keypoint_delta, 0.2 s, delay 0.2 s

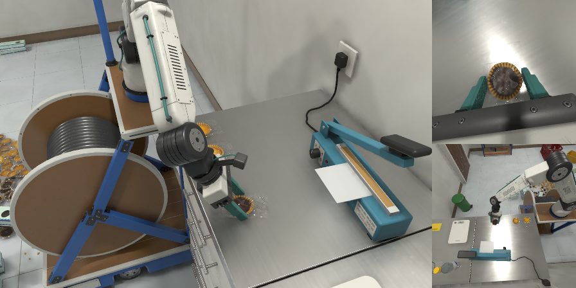R 42 665 573, 54 84 2, 3 0 -100, 62. Camera 686, -1 64 77, 100 2 0

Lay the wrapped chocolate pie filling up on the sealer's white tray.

R507450501501500495500500504
